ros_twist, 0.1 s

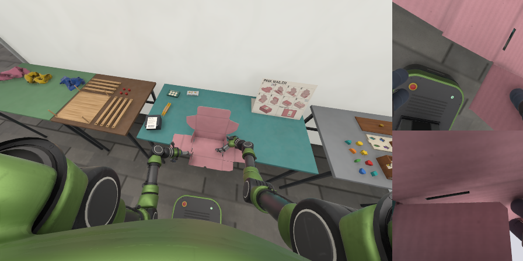R 580 -109 822, 8 79 -61, -99 13 4, 108, tips 0 -63 146, 12 63 146, -12 62 147. L 418 158 845, 16 -26 -95, 33 -90 30, 107, tips 0 65 145, 12 -59 147, -12 -59 146. Base. Camera 97 10 1748, 53 7 -85, 14 -99 0

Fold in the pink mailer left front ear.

right_twist: {linear: {x: 0.000, y: 0.000, z: 0.000}, angular: {x: 0.00, y: 0.00, z: 0.00}}
right_gripper: {position: 0.093}
right_thumb: {thumb_x: 0.000, thumb_y: 0.000, thumb_z: 0.000}
right_index: {index_x: 0.000, index_y: 0.000, index_z: 0.000}
right_middle: {middle_x: 0.000, middle_y: 0.000, middle_z: 0.000}
left_twist: {linear: {x: -0.011, y: -0.098, z: -0.059}, angular: {x: 0.11, y: 0.05, z: 0.01}}
left_gripper: {position: 0.106}
left_thumb: {thumb_x: 0.000, thumb_y: 0.000, thumb_z: 0.000}
left_index: {index_x: 0.000, index_y: 0.000, index_z: 0.000}
left_middle: {middle_x: 0.000, middle_y: 0.000, middle_z: 0.000}
cmd_vel: {linear: {x: 0.000, y: 0.000}, angular: {z: 0.00}}
